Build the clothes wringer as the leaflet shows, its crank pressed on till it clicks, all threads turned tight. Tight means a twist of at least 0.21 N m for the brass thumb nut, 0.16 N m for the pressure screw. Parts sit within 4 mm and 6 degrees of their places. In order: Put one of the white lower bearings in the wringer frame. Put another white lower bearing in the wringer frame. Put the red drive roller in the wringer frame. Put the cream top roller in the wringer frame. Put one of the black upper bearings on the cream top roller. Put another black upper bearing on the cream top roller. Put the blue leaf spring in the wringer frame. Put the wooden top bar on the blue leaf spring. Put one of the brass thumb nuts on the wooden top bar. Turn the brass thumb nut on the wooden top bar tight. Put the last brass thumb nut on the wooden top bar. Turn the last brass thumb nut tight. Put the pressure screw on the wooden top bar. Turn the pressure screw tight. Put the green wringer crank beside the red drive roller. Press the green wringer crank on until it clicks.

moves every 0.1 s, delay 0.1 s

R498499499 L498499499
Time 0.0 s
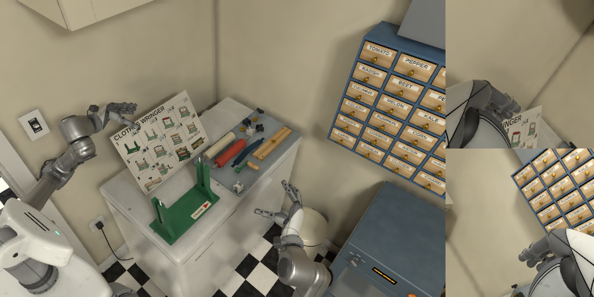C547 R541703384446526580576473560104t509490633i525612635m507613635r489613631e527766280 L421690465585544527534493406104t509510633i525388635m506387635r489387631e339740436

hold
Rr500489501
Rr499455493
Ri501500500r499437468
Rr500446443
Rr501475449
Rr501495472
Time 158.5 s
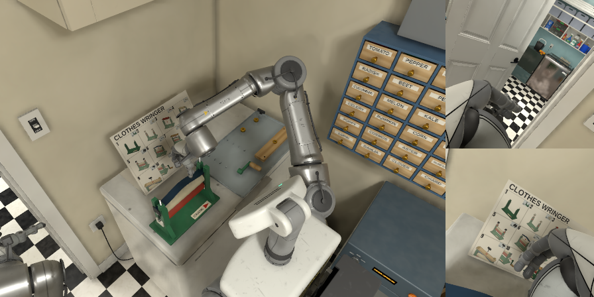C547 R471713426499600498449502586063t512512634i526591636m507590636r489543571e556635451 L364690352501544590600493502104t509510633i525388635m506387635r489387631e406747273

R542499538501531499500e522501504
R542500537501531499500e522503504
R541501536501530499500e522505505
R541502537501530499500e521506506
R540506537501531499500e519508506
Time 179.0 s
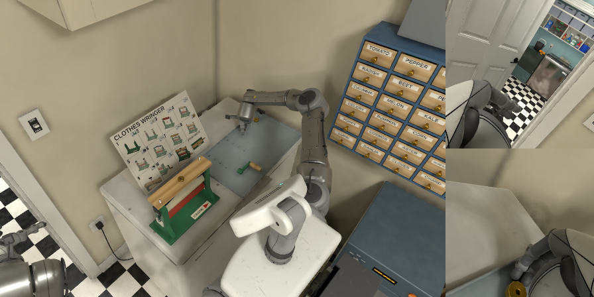C547 R530778542500600500516500599030t515528634i526575635m507575635r489543572e586682472 L364690352501544590600493502104t509510633i525388635m506387635r489387631e406747273

Rt501505500i500496500m500496500
Rt500499500i500496500m500496500
Ri500496500m500496500
Ri500495500m500501500
Ri500495500m500502500
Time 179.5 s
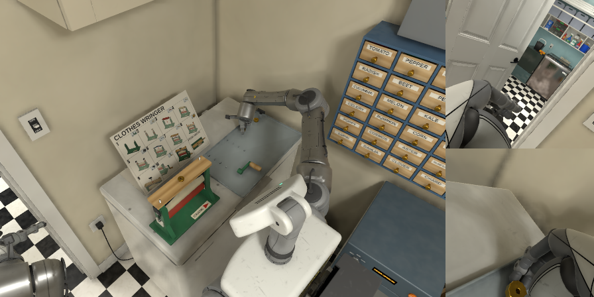C547 R530778542500600500516500599024t515530635i526569635m507570635r489543572e586682472 L364690352501544590600493502104t509510633i525388635m506387635r489387631e406747273

Rt500504499i500499500m500499500
Rt501510498i499498499m500495499r500500498
Rt501510498r500500497
Rt501509498i499496499m500496499r500500497
Rt501509498i499494499m500495499r500500497
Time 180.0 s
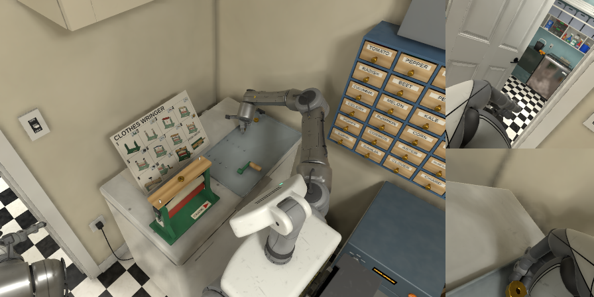C547 R530778542500600500516500599021t515532634i525569636m507569635r489543569e586682472 L364690352501544590600493502104t509510633i525388635m506387635r489387631e406747273

Rt501511497i499493498m500495498r500500497
Rt501512497m500494498r500500497
R501497499t501512497r500500497
R501487499t501512497r500501497
R499475497t501512497r500501497
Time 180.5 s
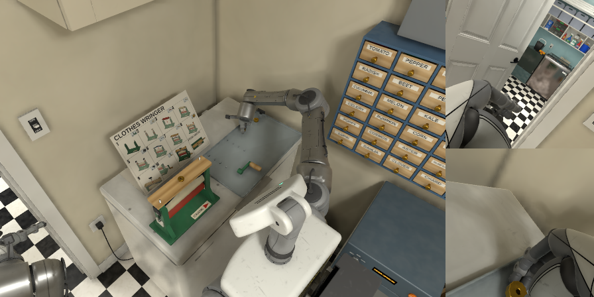C547 R530776542500600500516500599020t515532634i525568635m507569635r489544564e587681472 L364690353501544590600493502104t509510633i525388635m506387635r489387631e406747273

R493467486500497500500t501512497r500501497e506483495
R487464474500494500500t501512497r500501498e508479493
R482464466500493500500t501513496r500501498e508480493
R480466462499492500500t501515496i499493498m499494498r500501499e507484494
R479467461499492500500t501516495m499493497r500501499e505484494
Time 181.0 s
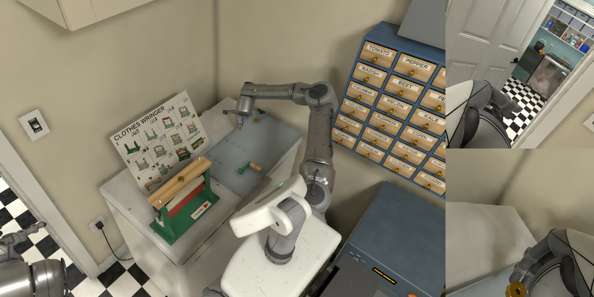C547 R522758529499600501506499600020t516532634i525568635m507569635r489546561e593671468 L364689352501544590600493502104t509510633i525388635m506387635r489387631e406747273

R479468460499492500500t501516495i499492497m499492497
R479468460499492499500t501516495m500492497
R479468460499491499500t501516495
R479467460499491500500t501516495
R479467460499492500500t500516495
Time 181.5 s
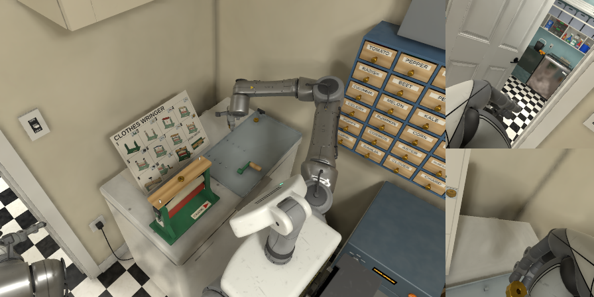C547 R511741507499600501490499600019t516533634i526567635m507569635r489546560e596663464 L364690352501544590600493502104t509510633i525388635m506387635r489387631e406747273

R479468461499492500500t500516495e492485496
R479468461499492500500t500516495
R479468460499492499500t500516495
R478468460499491499500t500516495
R478468460499491500500t500516495
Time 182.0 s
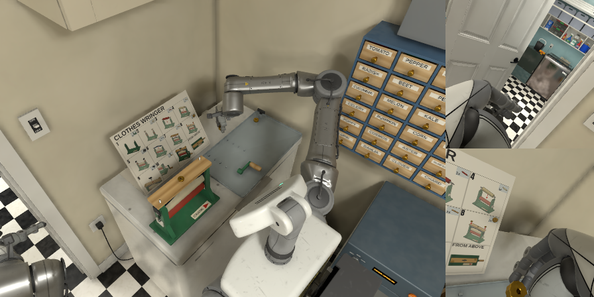C547 R499723486500600500475500597019t516533634i526567635m507569635r489546560e592656462 L364690352501544590600493502104t509510633i525388635m506387635r489387631e406747273

R478470459499491500500t500516495e483483495
R478474458500492500500t500516495
R477479456500492500500t500516495
R476485454499491500500t500516495
R475491453499491500500t500516496
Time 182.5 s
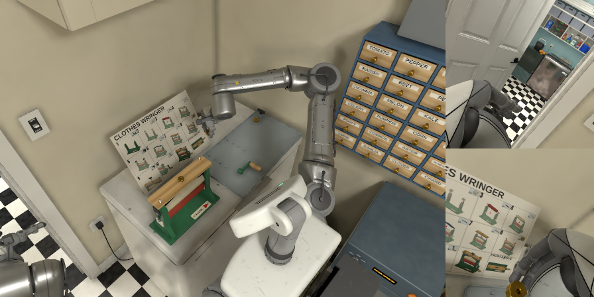C547 R486711463500600500460500592019t516533634i526567635m507569635r489546560e581647459 L364690352501544590600493503104t509510633i525388635m506387635r489387631e406747273

R475495453499492500500t500516496e466486494
R475498453499492500500t500516495e464486492
R475499453500492500500t500516495i499493498
R475499453500492500500t500516495
R475499453499491501500t500516495
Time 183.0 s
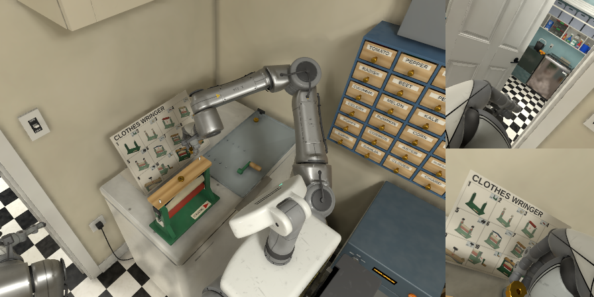C547 R471710437501600501446500584019t516533634i526567635m507569635r489546560e561640455 L364690352501544590600493503104t509510633i525388635m506387635r489387631e406747273

R476499453499491501500t500516495e462491486
R476498453499492501500t500516495
R476498453500492500500t500516495
R475499453500491500500t500516495
R475500454499492501500t500516495
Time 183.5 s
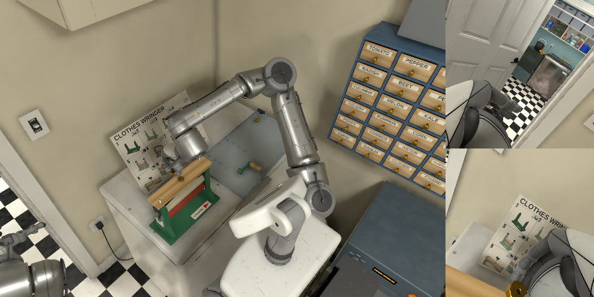C547 R457709410501600501433500575019t516533634i526568635m507569635r489546560e539635445 L364690352501544590600493503104t509510633i525388635m506387635r489387631e406747273

R478503457499492501500t499516495e465498479
R482507464499492501500t499516495e470500482
R490512478499494501500t499516495
R497515491500496501500t499516495
R501511499t499516495m500492496
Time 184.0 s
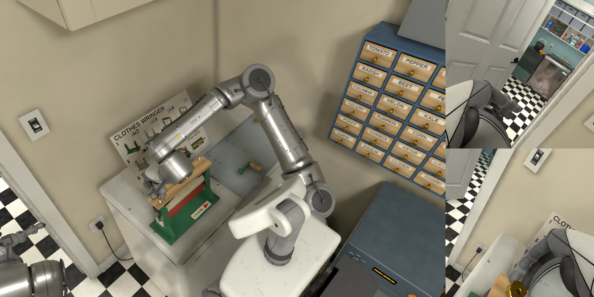C547 R448715394500600500425500566019t516533634i526568635m507569635r489546560e525636437 L364690352501544590600493503104t509510633i525388635m506387635r489387631e406747273

Rt499516495
Rt499516495
Rt499516495
Rt499510497i499495499m499494498
Rt499510497
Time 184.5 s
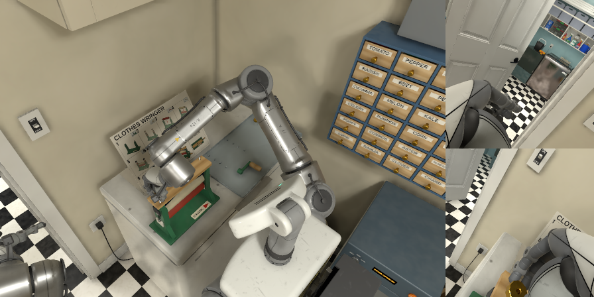C547 R448716394500600500425500566020t516532634i526568635m507569635r489546560e525636437 L364690352501544590600493502104t509510633i525388635m506387635r489387631e406747273

R503499501t499511497
R503499502t499511497
Rt499511497
Rt499511497
Rt499511497
Rt499511497
R502500500t498511497
R502502499t498511497
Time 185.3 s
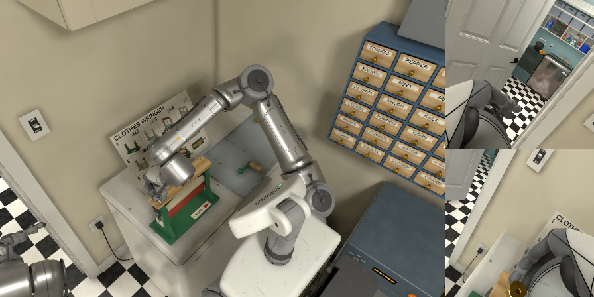C547 R449716395500600500425500566020t516532634i526568635m506569635r489546560e525636438 L364690352501544590600493502104t509510633i525388635m506387635r489387631e406747273

R502504499t498511497
R502504500500499499500t498511497
R502503500t498511497
R502503500t498511497
R502504500t498511497
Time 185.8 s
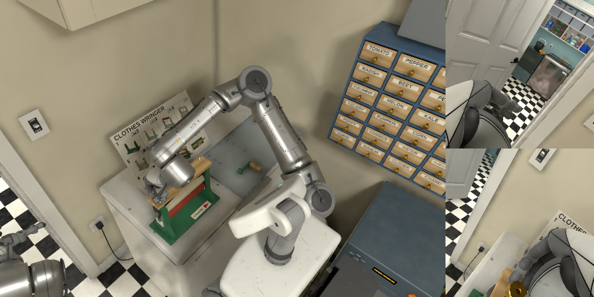C547 R449718395501600500424501565020t516532634i526568635m506569635r489546560e524637438 L364690352501544590600493502104t509510633i525388635m506387635r489387631e406747273

R502504500t498511497
R502504500t498511497
R502504500t498511497
R502503500t498511497
R502503500t498511497
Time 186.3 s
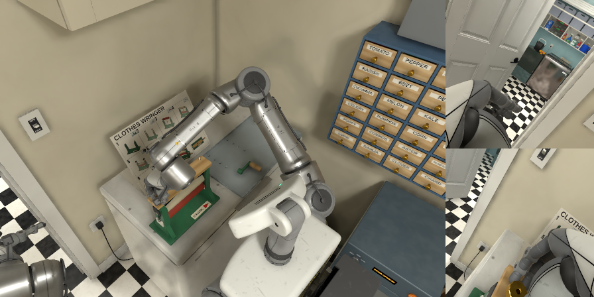C547 R449721395501600500424501565020t516532634i526568635m506569635r489546560e523639438 L364690352501544590600493502104t509510633i525388635m506387635r489387631e406747273

R502502500t498512497i499494498m500494498
Rt498512497
Rt498514496i499493498m500493498
Rt498515496
Rt498516495i498492497m500492497
R502500500500501500500t498515496i498492498
R502501500500502500500t498514496i498493498m500493497
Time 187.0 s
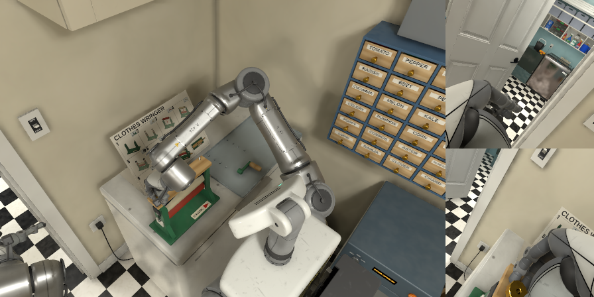C547 R449722395501600500425500566019t516532634i526568635m507569635r489546560e523639438 L364690352501544590600493502104t509510633i525388635m506387635r489387631e406747273

R502500500500507500500t498514496
R502500500500516500500t498514496i499493498
R502501499500529500500t498514496
R501500499500543500500t498514496e471496467
R501500500500551500500t498514496
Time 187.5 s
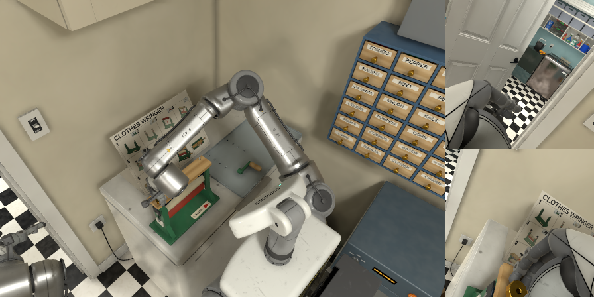C547 R449722395500600499459501591020t516532634i526567635m507569635r489546560e515637429 L364690352501544590600493503104t509510633i525388635m506387635r489387631e406747273

R501500500501553500500t498514496
R501500500501554499500t498514496
R501500500501554499500t498514496e473514478
R501501500501554499500t498514496e479509477
R501500500500554500500t498514496e483511485
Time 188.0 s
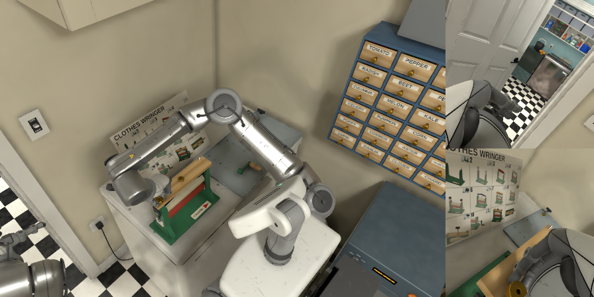C547 R449722395501600500556500583019t516532634i526567635m507569634r489546560e501641415 L364690352501544590600493503104t509510633i525388635m506387635r489387631e406747273

R501500501500554500500t498514496
R502500501500553500500t498514496
R502500501500554500500t498514496e495518513
R502500501500554500500t498514496
R502500501500554500500t498514496
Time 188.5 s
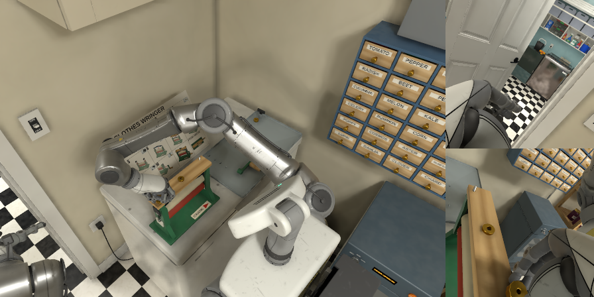C547 R449722395500600500600500496020t516532634i526567635m507569635r489546560e499649420 L364690352501544590600493502104t509510633i525388635m506387635r489387631e406747273

R502500501500554500500t498514496
R502500501499554500500t498514496
R502500501499554501500t498514496
R503500501500554501500t498514496
R503500501500554501500t498514496
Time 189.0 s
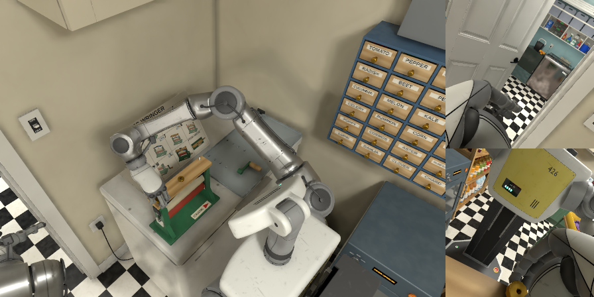C547 R449722395501600501549501413019t516532634i526567635m507569634r489546560e512647436 L364690352501544590600493502104t509510633i525388635m506387635r489387631e406747273

R503500500499554501500t498514496e540483521
R503499500499554501500t498515496
R503499500499554501500t498515495
R503500500500554501500t498515495
R503500499500554501500t498515495
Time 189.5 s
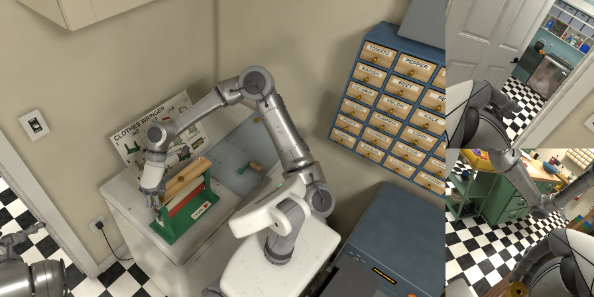C547 R449722395502600500451501413019t516532634i526567635m507569634r489546560e533635441 L364690352501544590600493502104t509510633i525388635m506387635r489387631e406747273

R503500499500554501500t498516496i499493498m499492498
R503499500500542501500t498520494i499492497m499491497
R503499500501520501500t498521494i498491497m499490497
R502500500501505501500t498519494
Rt498517495i499493498m500491497
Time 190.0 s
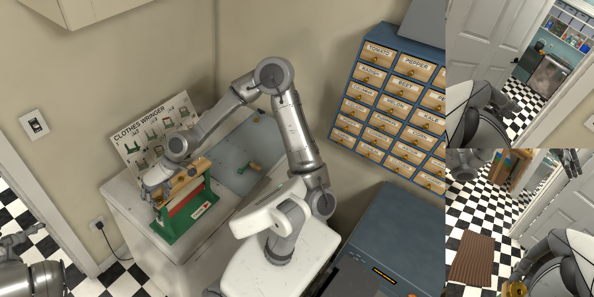C547 R449722395501600500411500455019t516533634i525567635m506568635r489546560e539623431 L364690352501544590600493502104t509510633i525388635m506387635r489387631e406747273

Rt497515495m500492497
R502499500500500500500t497514495i499493498m500493497
Rt497514495
Rt497515496i499494498
Rt497515496
Rt498509498i499496499m500495499
R502500500500498500500t500501500i500499500m500499500
R502500500500494500500t500499500i500501500m500501500
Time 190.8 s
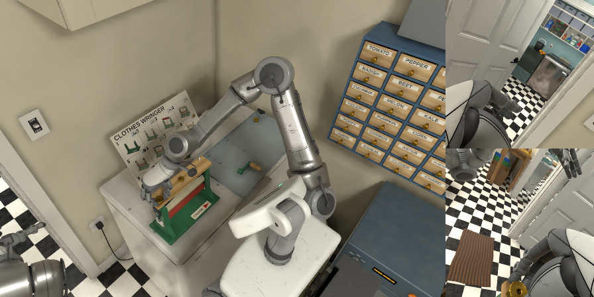C547 R449722395501600500411500455020t516532634i526567635m507569635r489546560e539623432 L364690352501544590600493502104t509510633i525388635m506387635r489387631e406747273

R502500500500486500500
R502500500500474500500t500499500i500501500
R501500501500460501500i500501500m500501500
R501500502499450500500t500497500i500503500m500503500
R501499502499447500500t500497499
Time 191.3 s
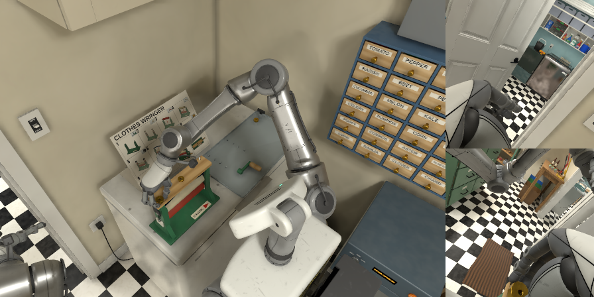C547 R449722395500600501443500418024t515530634i526569635m506571635r489546560e533635442 L364690352501544590600493503104t509510633i525388635m506387635r489387631e406747273

R500499501499447500500t500498499m500502499
R501499499500446500500i500502500m500501500r500499503
R501499499500446499500t500500501i500502500r500498506e453523482
R501500500500446499500r500497507
R500500499500446499500i500501500r500499506
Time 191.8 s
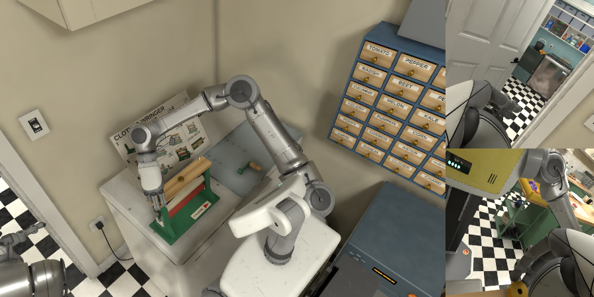C547 R449722396499600500540500408030t515528634i526573635m506574635r489545564e513649438 L364690352501544590600493503104t509510633i525388635m506387635r489387631e406747273

R500500499500446499500r500499505e461513467
R501499499501446500500
R502499498501446500500r500500502
R502499498501447500500i500501500
R501499499502447500500r500500501e488487467
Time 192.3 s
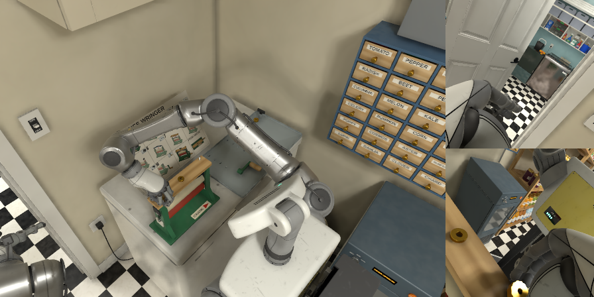C547 R449722395500600498599500486030t515528634i526573635m506574635r489543571e499652423 L364690352501544590600493503104t509510633i525388635m506387635r489387631e406747273

R501499499502446500500e495477466
R502498498501446500500
R502498498501446500500e507481487
R502499500501446501500
R502499500500446501500
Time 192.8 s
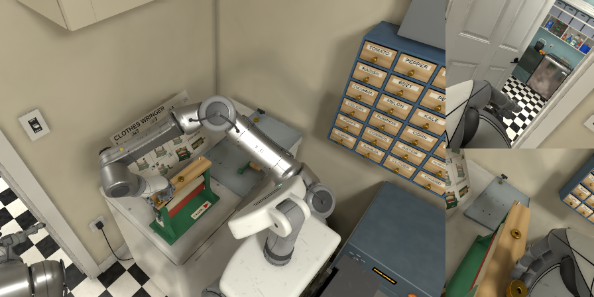C547 R448722395500600499564500577030t515528635i526574635m506574635r489543571e502640414 L364690352501544590600493502104t509510633i525388635m506387635r489387631e406747273

R502498499500446500500e520484509
R502498499500446500500e523489519
R502498499500446501500
R502499499500446502500
R503499499500447501500
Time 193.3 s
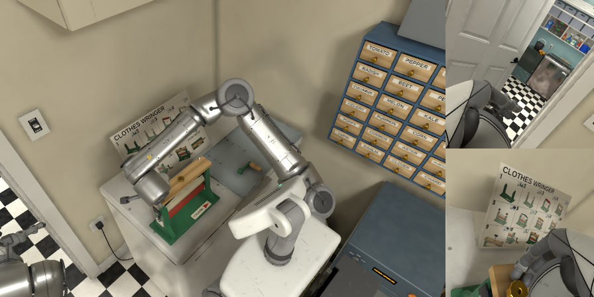C547 R449722395501600500467501594030t515528634i526574635m506574635r489543571e515635427 L364690352501544590600493502104t509510633i525388635m506387635r489387631e406747273

R503499500500455501500
R503499500499475501500
hold
hold
hold
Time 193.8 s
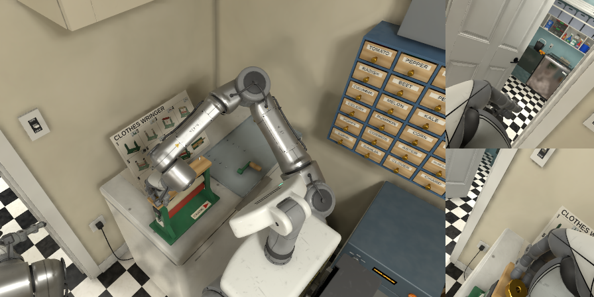C547 R449722395501600500424500565030t515528635i526574635m506574635r489543571e523637437 L364690352501544590600493502104t509510633i525388635m506387635r489387631e406747273

hold
R502498501500501500500t500502499
R502498501500504500500t501506500i500496500m500496500
R501498500500512500500t501505500
R501499499500521500500i500496500m500496500
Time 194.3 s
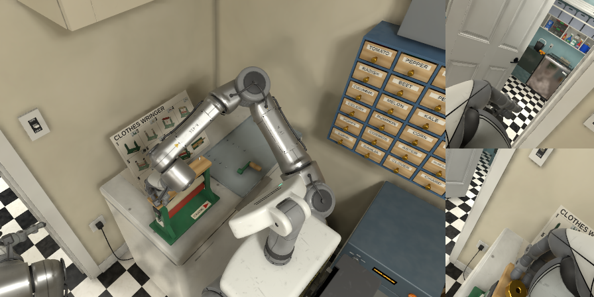C547 R449722395501600500428501569025t515531634i526572635m506572635r489543571e522637435 L364690352501544590600493502104t509510633i525388635m506387635r489387631e406747273

R500499499500535500500t500503499i499499500m500499500e475495471
R500499499501548500500t501516495i498493498m500494498r500501498
R500499500501553500500t503528489i498488496m500488495r500500497
R501500500501554499500t503530488i498486495m499486493r500500497
R501500501501554499500t503529488i498486495m499485493r500500497e472514476
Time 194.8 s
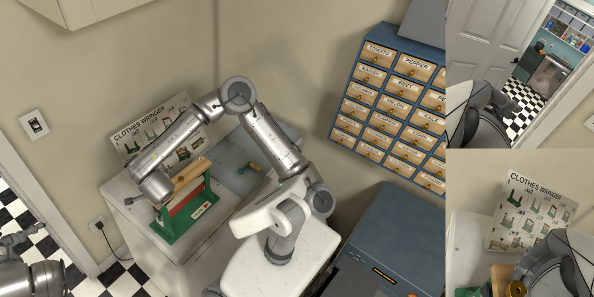C547 R449722394500600499498501600019t516535633i525569635m507570635r489544569e507637419 L364690352501544590600493503104t509510633i525388635m506387635r489387631e406747273

R501499502501554500500t503528489r500500497
R502499502501553500500t502527489m500487495r500500497e481512483
R502499502500554499500t502527490i498487496r500500497e485511488
R502499502500554500500t502525490i498488496m501489496r500501497
R502499502500553500500t501523491i498489497m501490496r500501497
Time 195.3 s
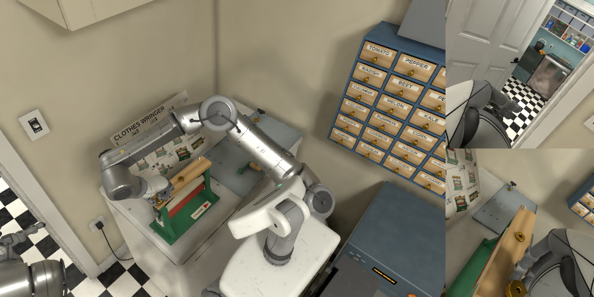C547 R448722395500600500585500553018t516535634i526569635m505568634r489544565e499644414 L364690352501544590600493503104t509510633i525388635m506387635r489387631e406747273

R503499502500553500500t501521493i498490497m501491497r500501497e497516517
R503499502500554500500t501519494i498491498m500492497r500501498
R503499502500554500500t500518494i498492498r500501498
R503499502499554500500t500516495i499493498m500493497r500502499
R504499501499554500500t500515496m500494498
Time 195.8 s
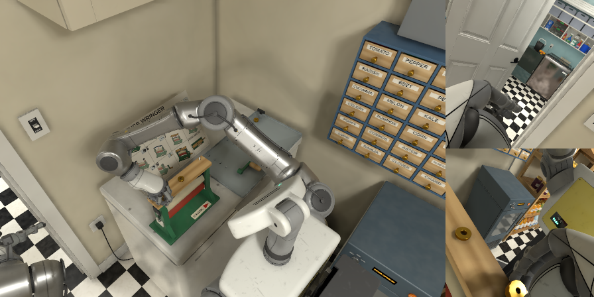C547 R448722395500600501590500457019t516534634i526569635m506569635r489545561e503648426 L364690352501544590600493502104t509510633i525388635m506387635r489387631e406747273

R504499501499554500500t500514496i499494498
R504499501499554500500t500514496m500495498
R504499500500554500500t500514496e539484522
R504499500500554501500t500514496e541480516
R504499499499554501500t500515496e541478511
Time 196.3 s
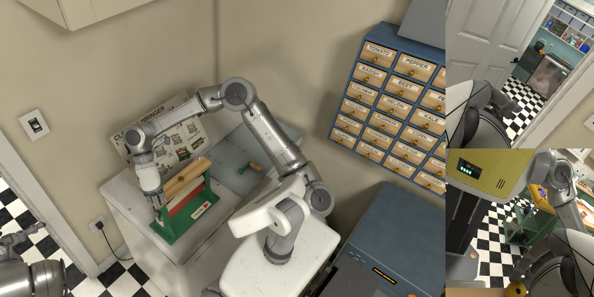C547 R449722395501600501510501401019t516533634i526568635m506569635r489547560e523640439 L364690352501544590600493502104t509510633i525388635m506387635r489387631e406747273

R504499499499554501500t500515495m500494498
R503499499500554501500t500516495
R503499498500554501500t500516495
R503499498500550501500t500517494i498493498
R503499499500531501500t500518494m500493497
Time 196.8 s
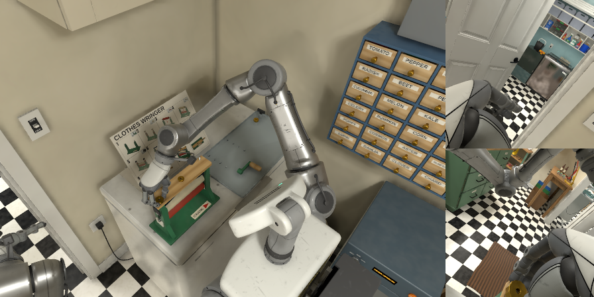C547 R449722395501600500421501439019t516534634i526569635m506569635r489547560e538624432 L364690352501544590600493502104t509510633i525388635m506387635r489387631e406747273

R503499499501511501500t500518494
Rt500518494i499492498m500492497
Rt500519494
Rt500514496i499493498m500494498
R502499499500499500500t500505499i499498499m500498499
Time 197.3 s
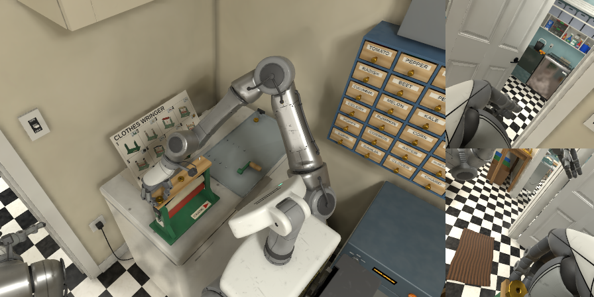C547 R449722395500600500411500455018t516534634i526569635m506569635r489547560e539622430 L364690352501544590600493502104t509510633i525388635m506387635r489387631e406747273

R502499498500497500500t500499500i499500500m500500499
R502499499500489500500i500501500m500501500
R502499499499478500500t500499500i500501500
R502499500499464500500i500502500m500501500
R501499502499452500500t500498500i500504500m500503500
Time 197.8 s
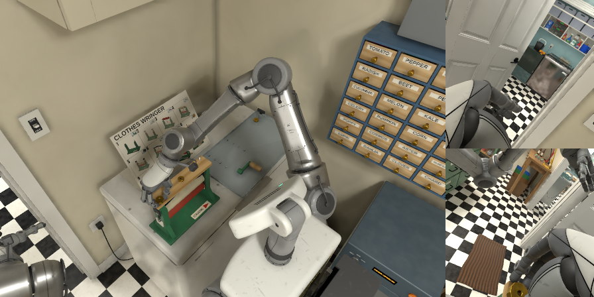C547 R450722395501600500431500428023t515531634i526570635m506571635r489547560e537628437 L364690352501544590600493503104t509510633i525388635m506387635r489387631e406747273

R500500503499447500500t500498499i500502500
R500500502499446500500
R500500500500446500500t500498500r500498503e457527494
R501500499500447500500i500501500m501500500r500497507
R501499499500447499500r500497507
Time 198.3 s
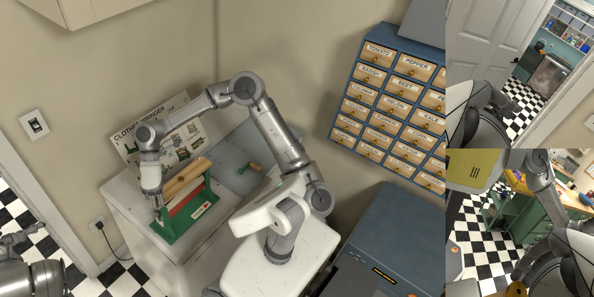C547 R449722395499600500525500403029t515528634i526573635m506574635r489545563e518643438 L364690352501544590600493503104t509510633i525388635m506387635r489387631e406747273

R501499500500446499500t500499500r500499506e457519474
R501500500500446499500m500501500r500500504
R501500499500446500500t500499500r500500503
R501500499501446500500e473505467
R501499499501446500500r500500501
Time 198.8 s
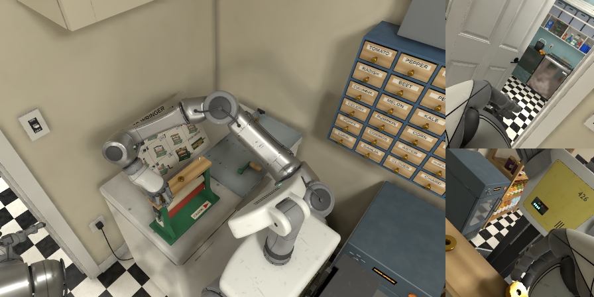C547 R449722396499600499596500470031t515527634i526574635m506574635r489544571e501649425 L364690352501544590600493503104t509510633i525388635m506387635r489387631e406747273

R501499498501446500500
R501499499502447500500e493490475
R502499499502446500500e500478472
R502499499501446500500e508473477
R502498499500446500500
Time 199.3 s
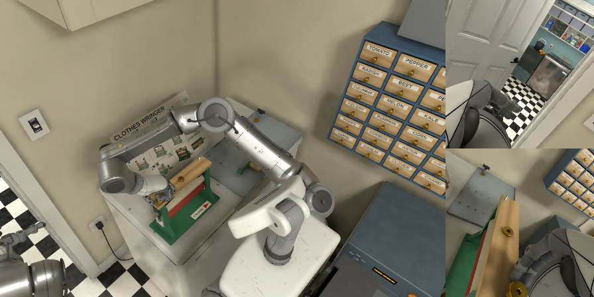C547 R448722395500600499575500566031t515527634i526574635m506575635r489544571e500641412 L364690352501544590600493502104t509510633i525388635m506387635r489387631e406747273

R502498499500446501500
R502499500500446501500e520483508
R503499500500446501500e522489518
R502498499500446501500
R502499500500446501500
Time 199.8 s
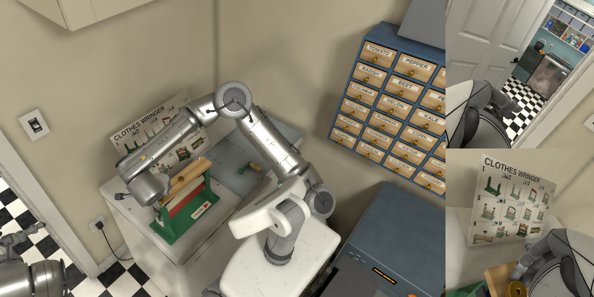C547 R449722395501600499483501599031t515527634i526574635m506575635r489544571e512633420 L364690352501544590600493502104t509510633i525388635m506387635r489387631e406747274

R503499500500446501500
R503499500500450501500e531507539
R503499500500469501500
R502499499499489501500
hold
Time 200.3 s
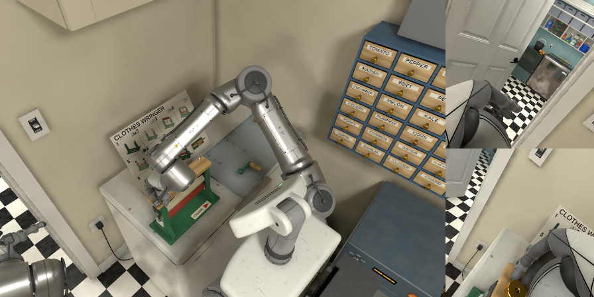C547 R449722395501600500425500566031t515527634i526574635m506575635r489544571e524635435 L364690352501544590600493502104t509510633i525388635m506387635r489387631e406747273

hold
hold
hold
R503499501
hold
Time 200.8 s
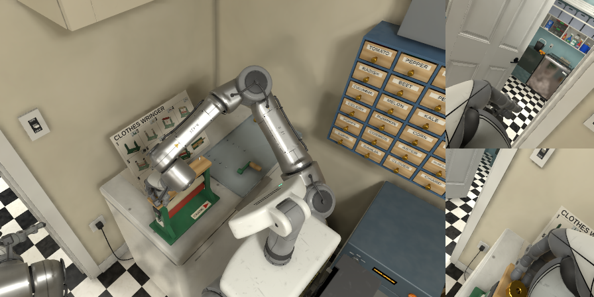C547 R449722395500600500425501566031t515527634i526574635m506575635r489544571e524635435 L364690352501544590600493502104t509510633i525388635m506387635r489387631e406747273

hold
hold
Rt500503500i500498500m500497500
R501500500500503500500t501504500i500496500m500496500
R501500500500512500500
R501499500500522500500t501503500i500496500m500496500
